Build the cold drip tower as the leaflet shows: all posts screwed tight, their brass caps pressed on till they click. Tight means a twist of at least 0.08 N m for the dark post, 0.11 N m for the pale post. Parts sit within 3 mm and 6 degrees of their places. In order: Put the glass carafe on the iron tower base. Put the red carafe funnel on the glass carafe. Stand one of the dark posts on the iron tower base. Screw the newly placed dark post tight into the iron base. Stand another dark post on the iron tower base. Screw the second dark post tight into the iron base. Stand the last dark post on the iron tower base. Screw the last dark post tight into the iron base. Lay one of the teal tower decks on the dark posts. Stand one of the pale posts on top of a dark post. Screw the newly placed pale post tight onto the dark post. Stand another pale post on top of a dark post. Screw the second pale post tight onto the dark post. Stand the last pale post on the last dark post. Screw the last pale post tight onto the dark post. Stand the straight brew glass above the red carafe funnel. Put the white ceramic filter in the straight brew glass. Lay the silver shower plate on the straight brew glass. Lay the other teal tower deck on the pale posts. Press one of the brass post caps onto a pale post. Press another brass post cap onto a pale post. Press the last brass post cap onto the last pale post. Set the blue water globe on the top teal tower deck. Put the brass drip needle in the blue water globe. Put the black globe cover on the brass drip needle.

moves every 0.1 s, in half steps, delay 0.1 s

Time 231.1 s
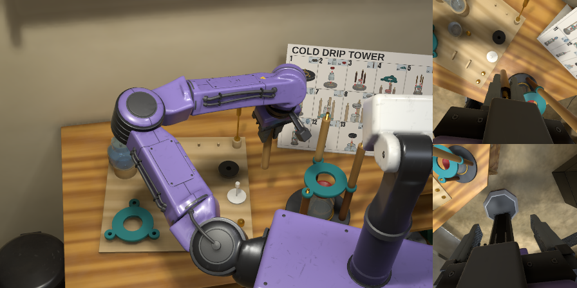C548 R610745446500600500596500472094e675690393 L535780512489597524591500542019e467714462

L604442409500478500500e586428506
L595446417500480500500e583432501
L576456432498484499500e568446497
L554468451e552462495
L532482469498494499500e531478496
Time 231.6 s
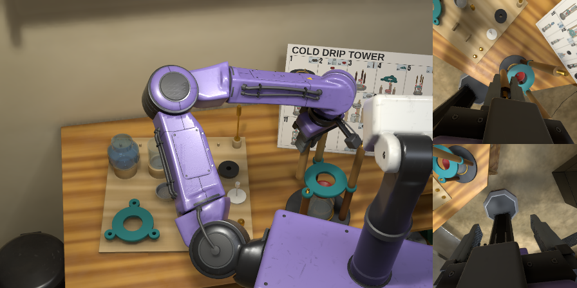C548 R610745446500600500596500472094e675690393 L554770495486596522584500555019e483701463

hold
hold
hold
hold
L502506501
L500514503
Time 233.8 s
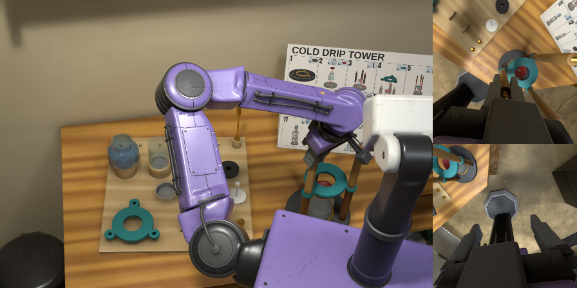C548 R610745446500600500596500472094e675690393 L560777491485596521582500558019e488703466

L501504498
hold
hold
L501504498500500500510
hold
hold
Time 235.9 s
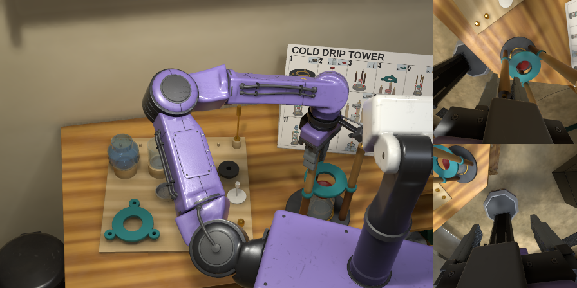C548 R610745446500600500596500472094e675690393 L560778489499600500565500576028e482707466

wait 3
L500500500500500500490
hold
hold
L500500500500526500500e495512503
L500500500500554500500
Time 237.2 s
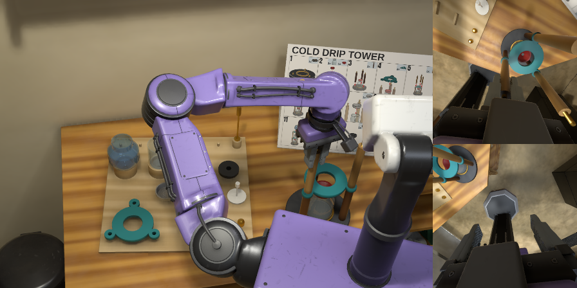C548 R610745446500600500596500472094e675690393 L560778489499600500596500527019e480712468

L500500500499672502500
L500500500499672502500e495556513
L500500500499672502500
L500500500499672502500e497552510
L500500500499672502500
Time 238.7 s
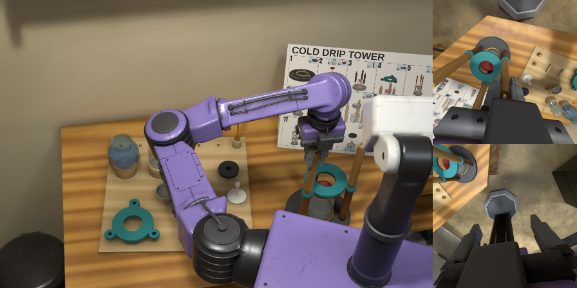C548 R610745446500600500596500472094e675690393 L561778490500600500400500493019e480741473

L500500500502672501500e513540500
L500500500502668501500e510522500
L500500500500648503500e504506501
L500500500502616501510e500498500
L500500500502554501508
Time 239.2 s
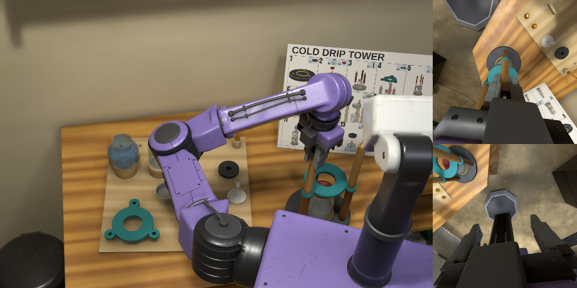C548 R610745446500600500596500472094e675690393 L561778489500600500440500580019e482748473

L500500500500490500500
L498500499500422500500
L498500499500376500500e487456500
L498498499500346500500
L500498500501334498500e490452500
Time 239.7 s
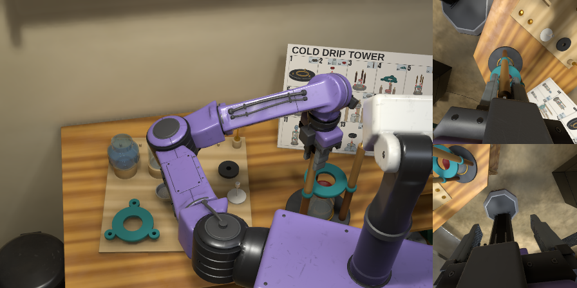C548 R610745446500600500596500472094e675690393 L560778489500600500445499584027e481744473

L500498500501330498500
L500500500501328498500e492454497
L500500500501328498500
L500500500500328500500e498452496
L500498500500328500500
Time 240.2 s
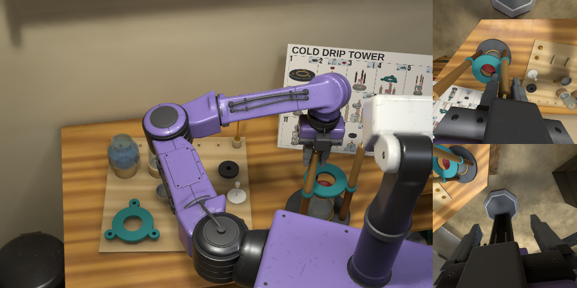C548 R610745446500600500596500472094e675690393 L560778489500600500401500490027e479734472

L500498500500328500500e498452493
L500498500501328498500
L500500500501328498500e497452490
L500500500501328498500
L500500500500328500500e503452490
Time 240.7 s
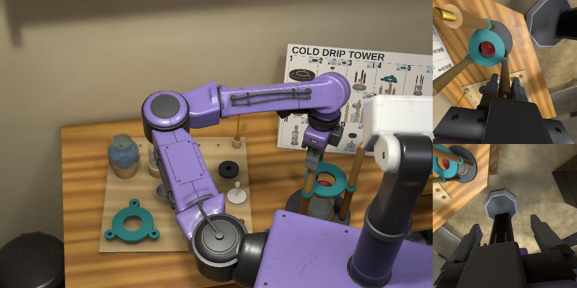C548 R610745446500600500596500472094e675690393 L560778489500600500466500406027e478725471

L500500500500328500500
L500498500500328500500e507452488
L500498500501328498500
L500498500501328498500e508452486
L500500500501328498500
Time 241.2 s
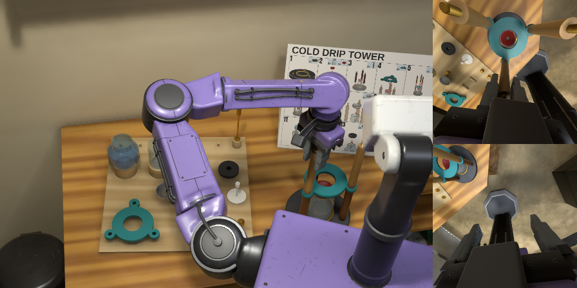C548 R610745446500600500596500472094e675690393 L560778489499600500570501428027e480715469

L500500500500328500500e514448483
L500500500500328500500e515446481
L501498498500332500500
L500498500501352498500e516452480
L498498499501384498486
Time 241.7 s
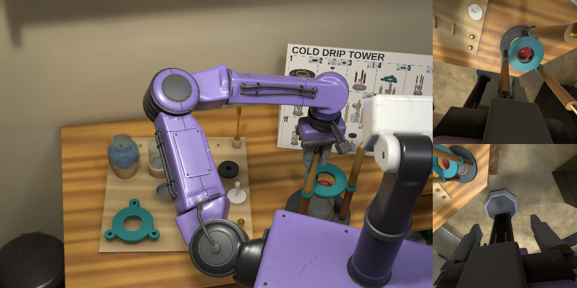C548 R610745446500600500596500472094e675690393 L561778489499600500595501531027e482705465

L498500499500446500500
L498500499500510500500e498508503
L500500500500578500500e489532514
L500500500500624500500
L500500500499654502500e483554522
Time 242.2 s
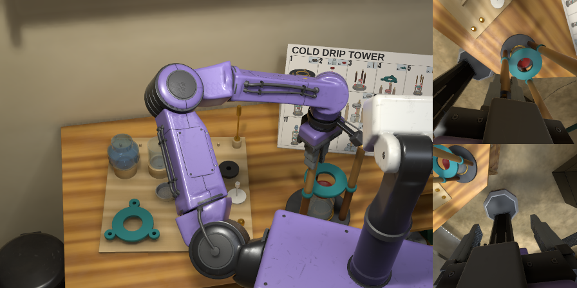C548 R610745446500600500596500472094e675690393 L560778489500600500580500561019e483702464

L500500500499666502490
L500500500499670502500e484558520
L499500502499672502500
L500500500499672502500e489556517
L500500500499672502500
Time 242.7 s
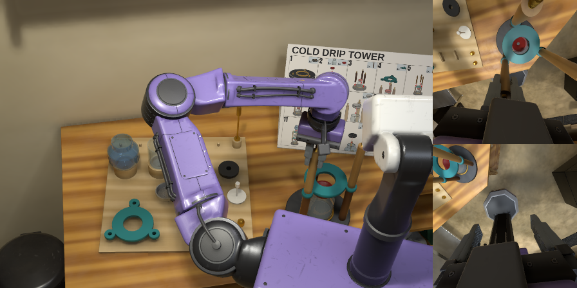C548 R610745446500600500596500472094e675690393 L560778489500600500596500473019e480712468

L500500500499672502500e492554514
L500500500499672502500
L500500500499672502500e496552512
L500500500499672502500
L500500500499672502500e500552510
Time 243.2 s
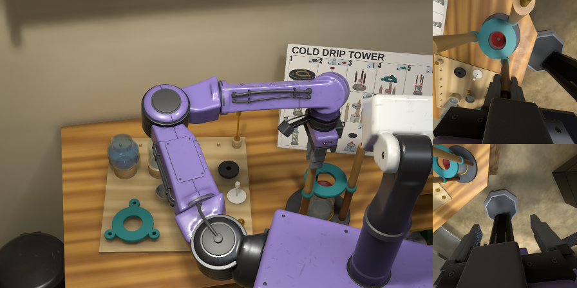C548 R610745446500600500596500472094e675690393 L560778489500600500506500400019e479722470

L500500500500672500500
L501500498500672500500e504550508
L501500498500672500500
L501500498500672500500e505554507
L501500498499672502500
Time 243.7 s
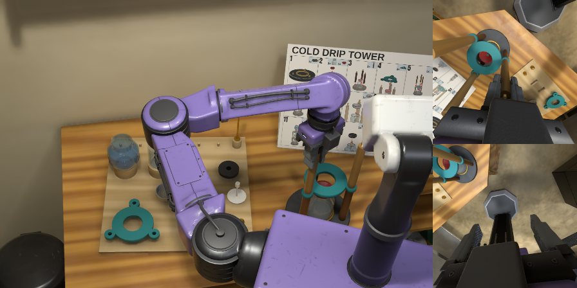C548 R610745446500600500596500472094e675690393 L560778490500600500413500451019e479731472

L500500500499672502500e509556505
L498500499499672502500
L498500499499672502500e513556503
L498500499499668502500
L498500499499648502500
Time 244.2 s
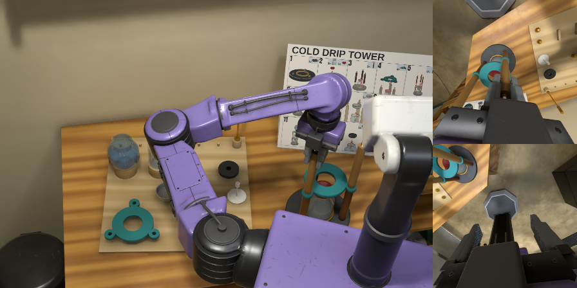C548 R610746446500600500596500472094e675691393 L561778490500600500418500557019e480741473

L498500499499620502500
L498500499500578500500
hold
hold
hold
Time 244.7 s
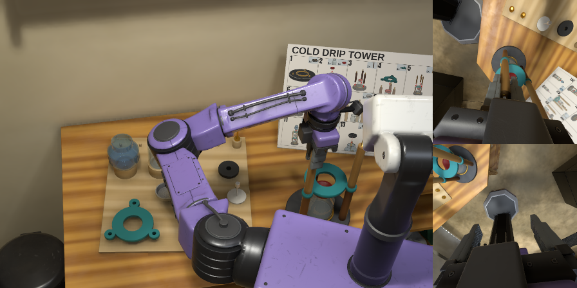C548 R610745446500600500596500472094e675690393 L561778489500600500476500597019e482747473

hold
hold
L500500500502476501510e502496501
L500500500500446500508
L500500500500404500500e494474501
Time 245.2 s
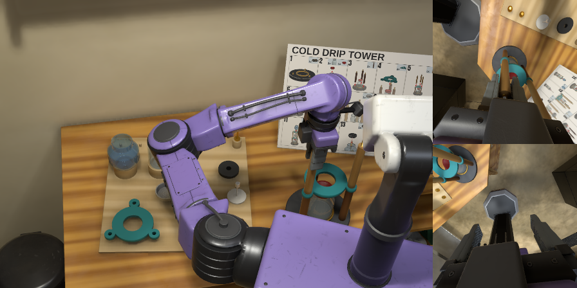C548 R610745446500600500596500472094e675690393 L560778489500600500478500598029e482747473

L500498500500370500500
L500500500500346500500e490452500
L500498500500334500500
L500500500501330498500e490452497
L500498500501328498500
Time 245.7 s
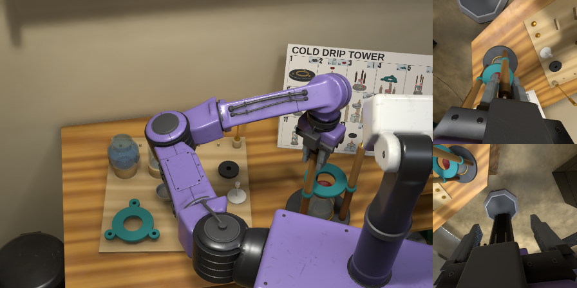C548 R610745446500600500596500472094e675690393 L560778489499600500416500554027e480740473

L498500499501328498500e494450495
L500498500500328500500
L500498500500328500500e495450493
L500498500500328500500
L500500500500328500500e501454493
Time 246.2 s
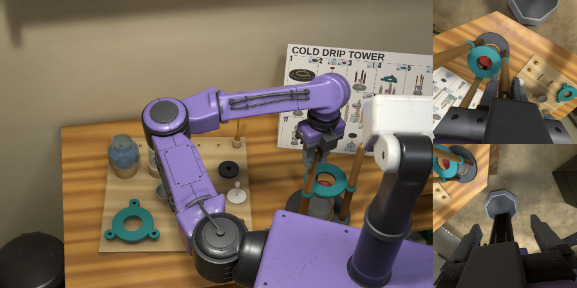C548 R610745446500600500596500472094e675690393 L560778489500600500409500458027e479730472

L500500500500328500500
L500500500501328498500e502456491
L500498500501328498500
L500498500500328500500e503454490
L500498500500328500500
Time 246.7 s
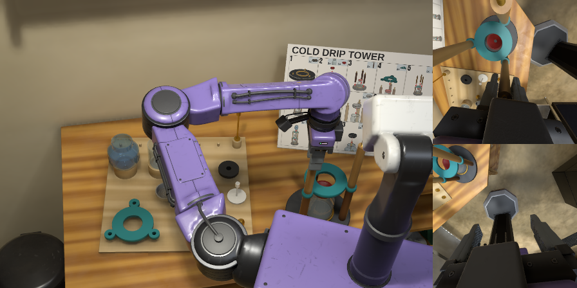C548 R610745446500600500596500472094e675690393 L560778489500600500510500400027e479721470

L500500500500328500500e507454488
L500500500500328500500
L501500498500328500500e511450483
L500498500501328498500
L498498499501328498500e513446480
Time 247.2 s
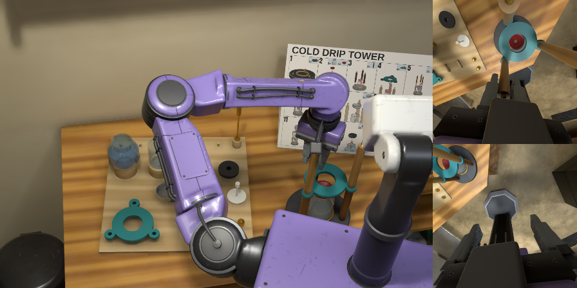C548 R610746446500600500596500472094e675690393 L561778489499600500594500465027e480711468

L498498499503332500500
L498500499500352500500e516454482
L500500500500384500486
L500500500500446500500
L500500500500510500500e498508503
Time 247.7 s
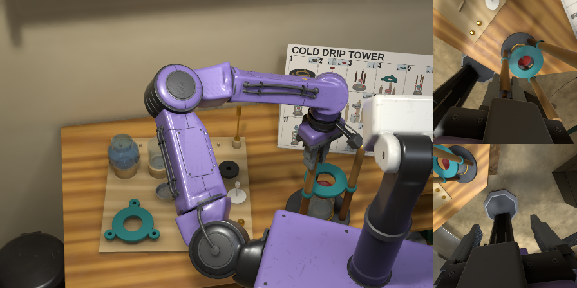C548 R610745446500600500596500472094e675690393 L560778489500600500578500562019e483702464

L500500500500578500500e487530513
L500500500500624500500
L499500502500654500490e481554521
L499500502500666500500
L500500500500670500500e484560520
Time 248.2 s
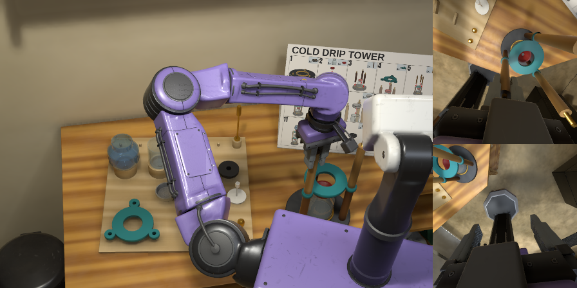C548 R610745446500600500596500472094e675690393 L560778489499600500593500537019e482706465

L500500500499672502500
L500500500499672502500e489556517
L500500500499672502500
L500500500499672502500e496554515
L502500501499672502500
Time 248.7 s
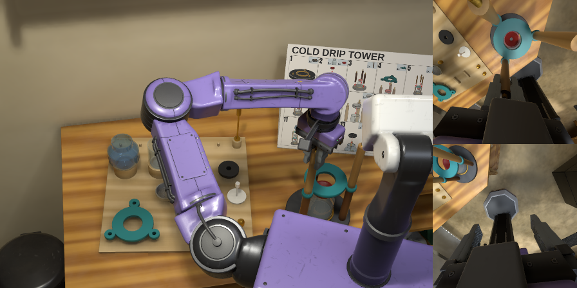C548 R610745446500600500596500472094e675690393 L560778489500600500567500426019e479716469

L502500501499672502500e497556513
L502500501499672502500
L501500498499672502500
L501500498500672500500e501552508
L501500498500672500500
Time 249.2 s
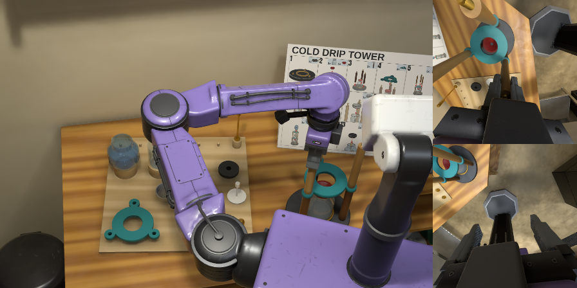C548 R610745446500600500596500472094e675690393 L560778490500600500463500407019e478726471

L501500498500672500500e507554508
L501500498499672502500
L501500498499672502500e508552506
L501500498499672502500
L500500497499672502500e510558503
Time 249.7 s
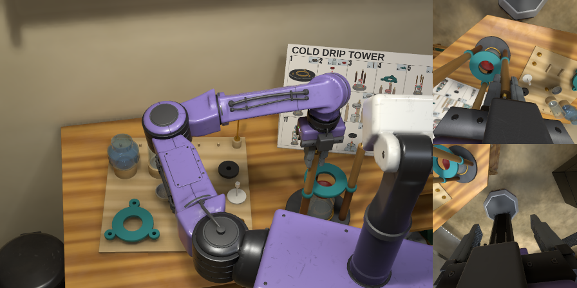C548 R610746446500600500596500472094e675690393 L560778490500600500400500493019e479735472

L500500497499672502500
L498500499499668502500
L498500499499648502500e514544501
L498500499499616502510
L498500499500554500508
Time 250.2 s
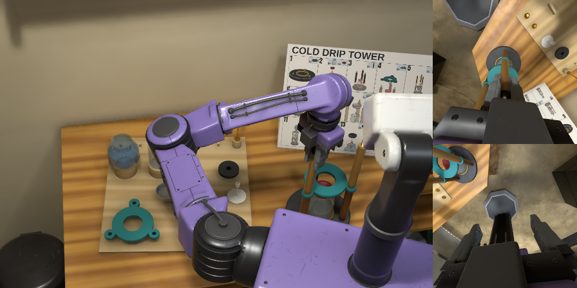C548 R610745446500600500596500472094e675690393 L561778490500600500440500580019e481745473

L498500499500490500500
L500500500500422500500e494476501
L500498500500376500500
L500498500500346500500e490452500
L500498500500334500500
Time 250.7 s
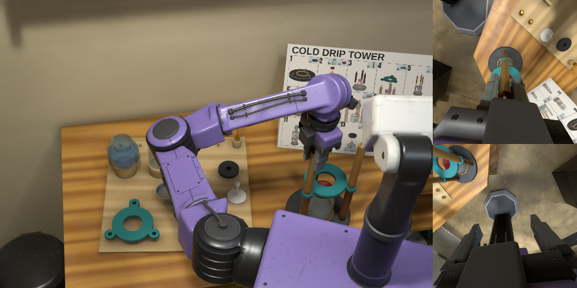C548 R610745446500600500596500472094e675690393 L560778489500600500453500588027e481744473

L500500500501330498500e490450497
L500500500501328498500
L500500500503328500500e495452496
L500498500500328500500
L500498500500328500500e495450493
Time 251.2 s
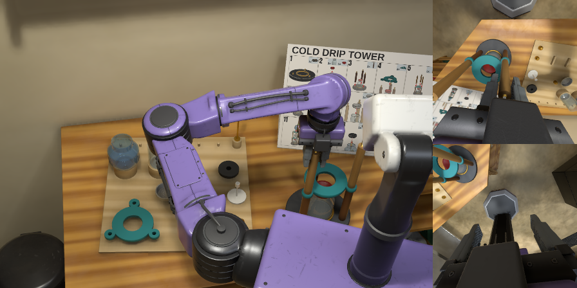C548 R610745446500600500596500472094e675690393 L560778489500600500401500490027e479734472

L500498500500328500500
L498500499500328500500e499450492
L498500499501328498500e497454490
L500500500501328498500
L500500500501328498500e503454490
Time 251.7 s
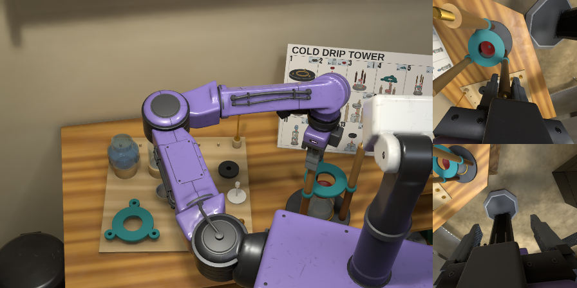C548 R610745446500600500596500472094e675690393 L560778489499600500466500406027e479725471

L500498500500328500500
L500498500500328500500e509452489
L500498500500328500500
L500500500500328500500e508452486
L500500500501328498500
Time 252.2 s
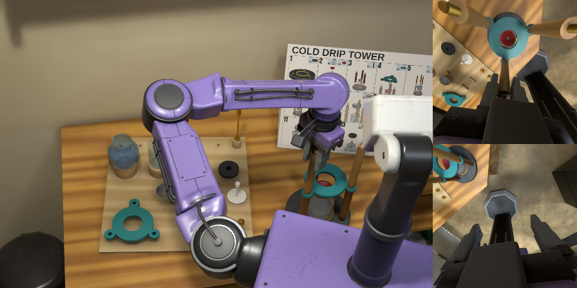C548 R610745446500600500596500472094e675690393 L560778489499600500561500421027e480715469

L500500500501328498500e511450483
L500498500501328498500
L501498498500332500500e516448480
L500498500500352500500
L500500500500380500486
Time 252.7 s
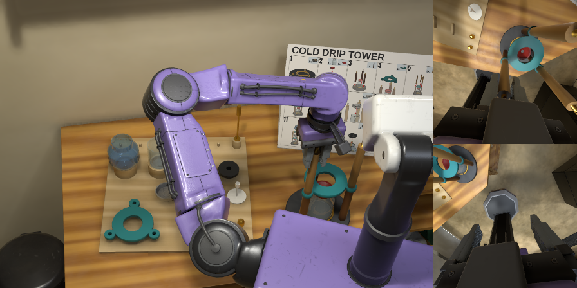C548 R610745446500600500596500472094e675690393 L560778489500600500595500531027e482705465

L499500502500422500500
Le504488495
hold
L500500500
L500500500500498500490
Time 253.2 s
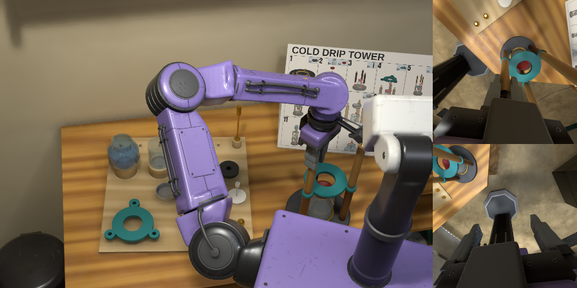C548 R610745446500600500596500472094e675690393 L560778489500600500566500576019e484700463

hold
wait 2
L500502500500524500500
L500504500500554500500e491522508
L500506500500596500500
L500508500500628500500e482548519
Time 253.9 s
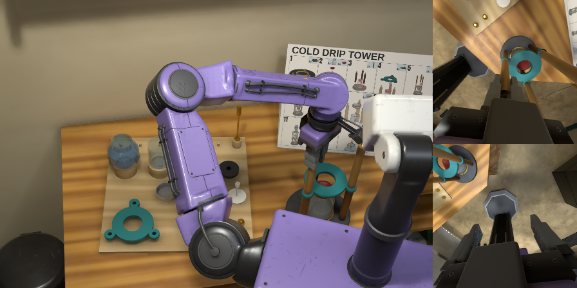C548 R610745446500600500596500472094e675690393 L561778489500600500571500570019e484701463

L500508500500652500500e483554522
L499508502500664500500e480560522
L499508502500668500500e484560520
L499508502499670502500e485560519
L500508500499670502500e491558518
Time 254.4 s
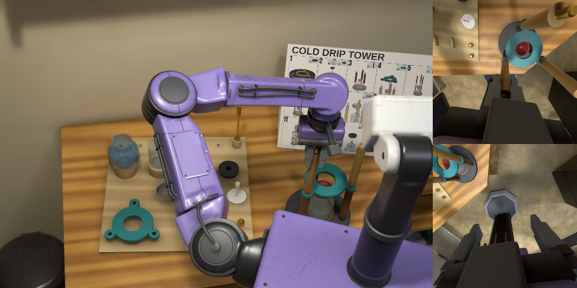C548 R610745446500600500596500472094e675690393 L560778489500600500599500486019e481710467

L500508500499670502500e490554515
L500508500499670502500e493554515
L500508500499672502500e493552512
L500508500499672502500e496552512
L500508500499672502500e497552510
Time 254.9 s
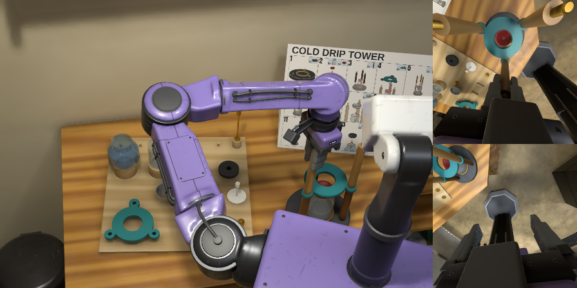C548 R610745446500600500596500472094e675690393 L560778489500600500533500405019e479720470

L500508500499670502500e500552510
L500508500499670502500e503554510
L500508500499670502500e499552507
L500508500499670502500e502552507
L501508498499670502500e505554507
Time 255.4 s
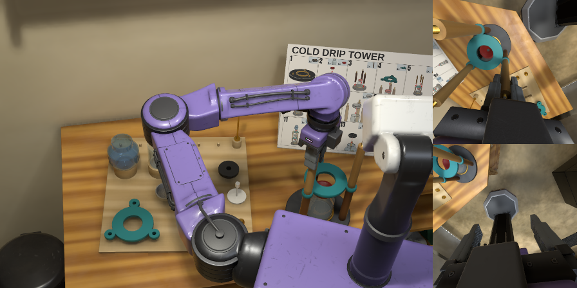C548 R610745446500600500596500472094e675690393 L560778489500600500430500428019e478729471

L501508498499672502500
L501508498499672502500
L501508498499672502500e508550503
L500508497499672502500e509558502
L500508500499672502500e512560501
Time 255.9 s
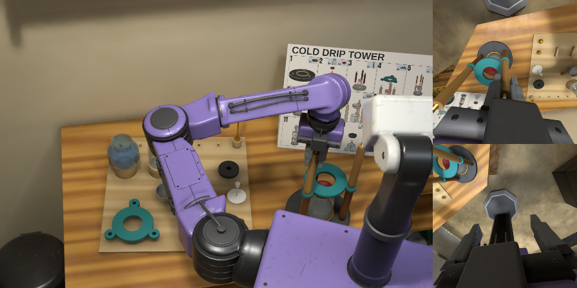C548 R610745446500600500596500472094e675690393 L560779490500600500404500529019e479737472

L500508500499672502500e513560500
L502506501499668502500e516556500
L500506500500648503500
L500506500500622500500
L500504500500580500500
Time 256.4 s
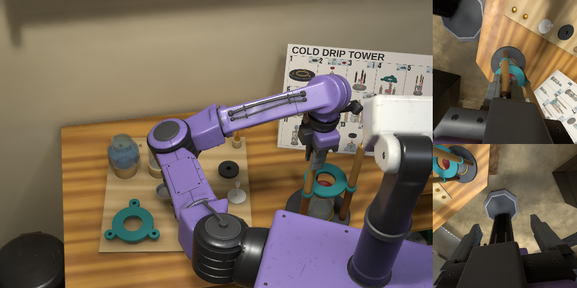C548 R610745446500600500596500472094e675690393 L561779489500600500479500598020e482747472

L500504500500546500500
hold
L500504500
hold
hold
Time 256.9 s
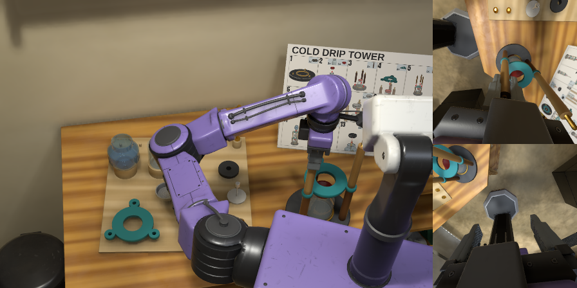C548 R610745446500600500596500472094e675690393 L560779489500600500514500599019e482750472

L500504500500502500513
hold
hold
hold
hold
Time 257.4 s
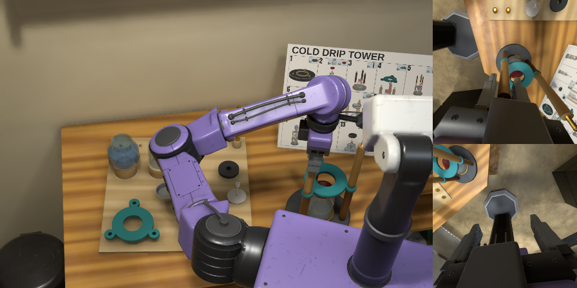C548 R610745446500600500596500472094e675690393 L560780489500600500515500599032e482751472

hold
L500488500
L500472500
L500442500
L500416500500496500500e505438509
L493394502500480500500e501416508
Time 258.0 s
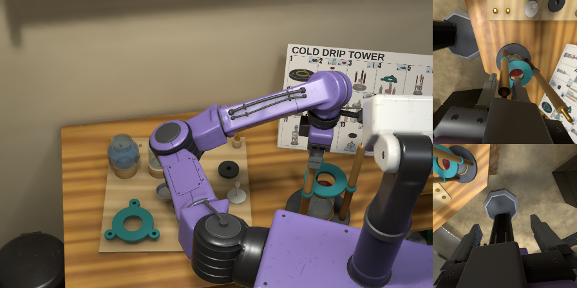C548 R610745446500600500596500472094e675690393 L560776489500600500515500599032e483748473

L484388508500460500503
L453422521500434500500
L421468540500416500507
L394518552500408500500
L380548559500410500504e408522456
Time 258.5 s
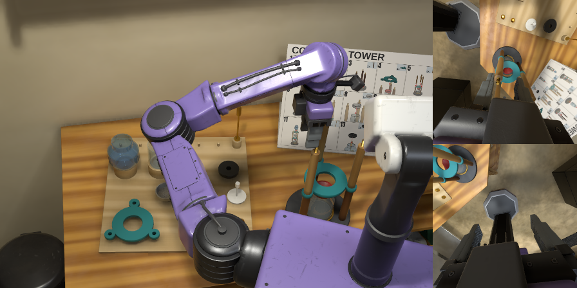C548 R610745446500600500596500472094e675690393 L554760493500600500482500598040e479734472

L378566559500412500500
L378572559500416500504
L378574559502416501500
L378572559502416501503
L378572559502416501500e439526448
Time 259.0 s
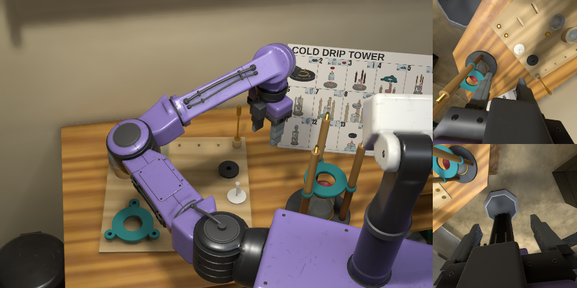C548 R610745446500600500596500472094e675690393 L531772504500600500432500573051e463738463

L378572559502416501504
L378574559502416501500
L378574559502416501504
L378574559502416501500
L378574559502416501504
